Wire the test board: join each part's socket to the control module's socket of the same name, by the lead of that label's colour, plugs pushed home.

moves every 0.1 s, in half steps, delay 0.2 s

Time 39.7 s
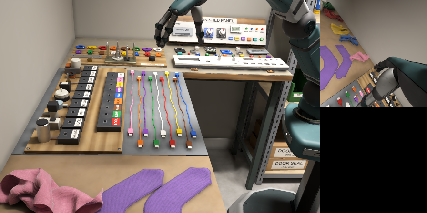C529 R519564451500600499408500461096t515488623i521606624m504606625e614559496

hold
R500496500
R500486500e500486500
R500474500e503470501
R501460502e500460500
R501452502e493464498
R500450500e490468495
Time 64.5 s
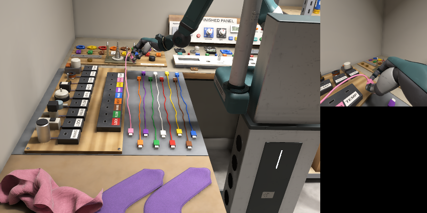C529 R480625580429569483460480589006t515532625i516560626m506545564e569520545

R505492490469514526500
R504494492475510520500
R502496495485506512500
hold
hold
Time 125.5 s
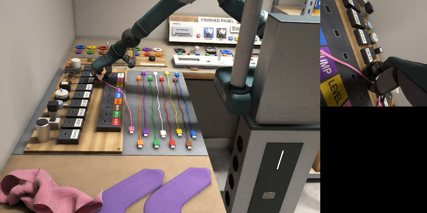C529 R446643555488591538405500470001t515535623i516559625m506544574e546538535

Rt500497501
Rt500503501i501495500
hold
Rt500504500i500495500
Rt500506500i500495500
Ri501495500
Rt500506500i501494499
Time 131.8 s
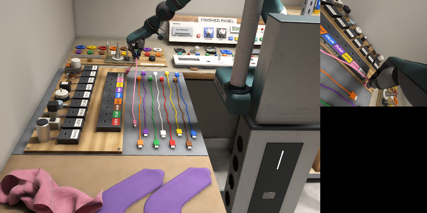C529 R482620569501597525400500502000t515540626i516553626m506545563e576513536

hold
hold
hold
hold
hold
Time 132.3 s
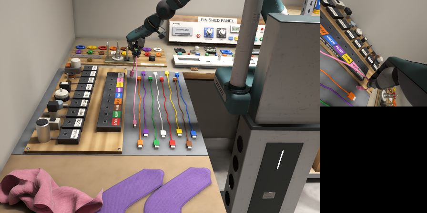C529 R482618568500597526400500501000t515540626i516553626m506545563e577513535

hold
hold
hold
hold
hold
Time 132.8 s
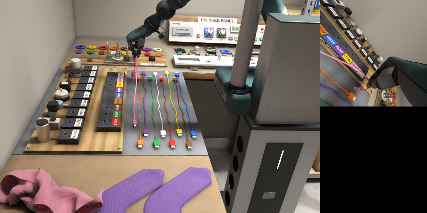C529 R482619568500597526400500501000t515540626i516553626m506545563e577513535

hold
R501498508
R501498515500502500500
R500498523500504500500
R501498532502504499500
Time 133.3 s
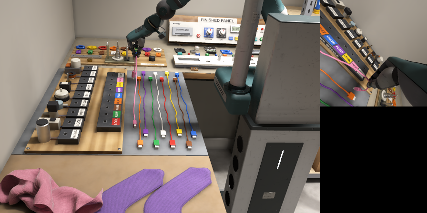C529 R482618569500597526400500501000t515540626i516553626m506545563e577513535

R502498535502504499500
R502500535502506499500
R502498535
R502498533502506499500
R502502533
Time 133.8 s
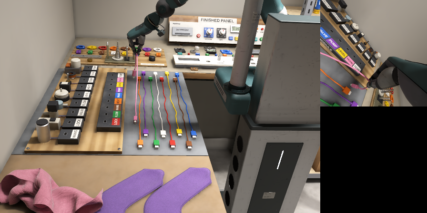C529 R483618577502596527400500505000t515540626i516553626m506545563e576514538

R502506533503506501500
R500510528
R500512517500504500500
R501510502500500500500
R501508487
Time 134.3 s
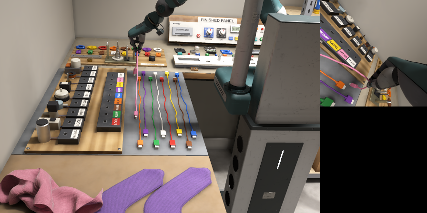C529 R483619585502596528400500509000t515540626i516553626m506545563e574515541

R502510471500496500500
R501514463500494500500
R500518460500492500500
R500520460500492500500
R501522461500492500500
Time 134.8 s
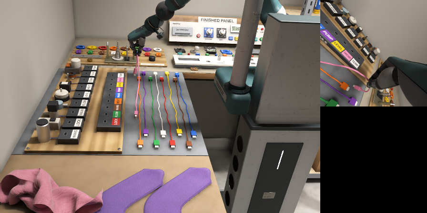C529 R483622581502596527400500507000t515540626i516553626m506545563e574515540

R501526463500494500500
R500528466500494500500
R498532467500494500500
R500534470500494500500
R499534473
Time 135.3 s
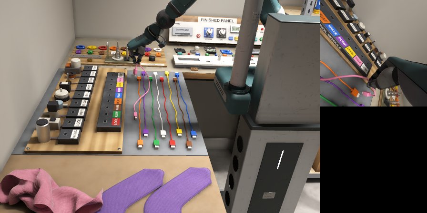C529 R483630570500596528400500500000t515540626i516553626m506545563e570517538

R499536475500496500500
R500538477500496500500
R499540481500496500500
R498538484
R500534487500498500500
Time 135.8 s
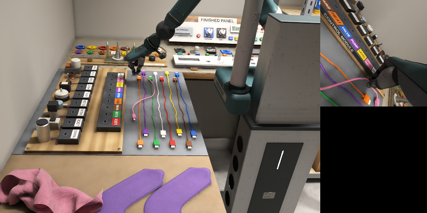C529 R483640564498596528400500495000t515540626i516553626m506545563e565520538

R499526492500498500500
R500514494
hold
hold
hold
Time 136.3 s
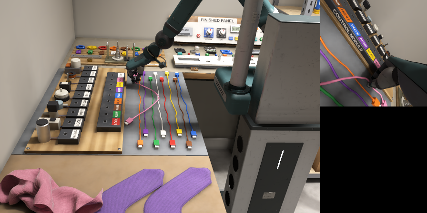C529 R482646561498596528400500494000t515540626i516553626m506545563e561523538

hold
hold
hold
hold
hold
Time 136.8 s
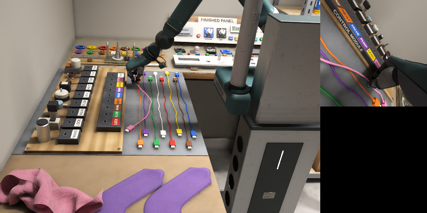C529 R482646561498596528400500494000t515540626i516553626m506545563e561523538

hold
Rt501513495i502487495m500499502
R500498500t501500498i500501499m500499507
Rt501489499i499512500m500499507
R500496500t500488499i498517500m500500506
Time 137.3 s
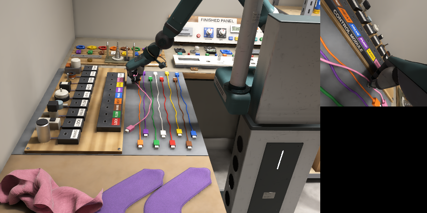C529 R482646561498596528400500494000t515539626i516552626m506544564e561523538

R500492500t501487499i499517498m500500506
R500484500t500494499i499508499m500500502
R501478502t500498500i500501500m500500502
R502472512t500501500m500500501
R501468525502502499500
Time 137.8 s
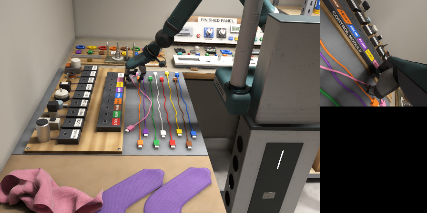C529 R482644561498596528400500494016t515526624i515569625m506544573e563521537

R497476550504506500500
R495486572504508500500
R496492587506508500500
R495492591508508499500
R497494580506506500500
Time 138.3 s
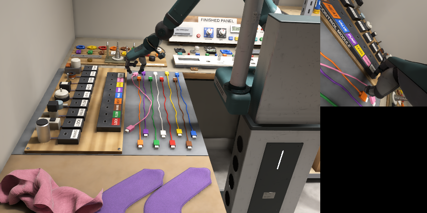C529 R482638571499595530400500497014t515526624i515568625m506544574e565520540

R499496562504506500500
R500498536
R501500515
hold
hold
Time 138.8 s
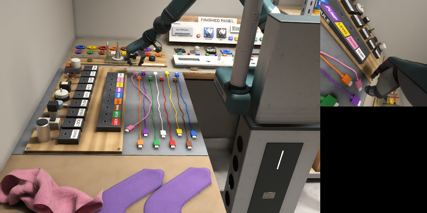C529 R481637589501594534400500503014t515526624i515568625m506544574e565523546

R501446508500502500500
R498394518500504500500
R498376535498508501500
R498392546496512501500
R498434535
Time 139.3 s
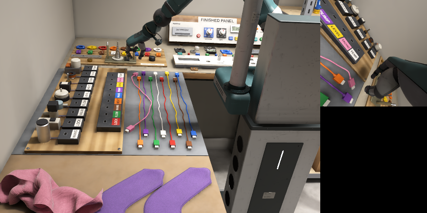C529 R481626591501594534400500504014t515526624i515568625m506544574e570519545

hold
hold
R501502502
R501500502
hold
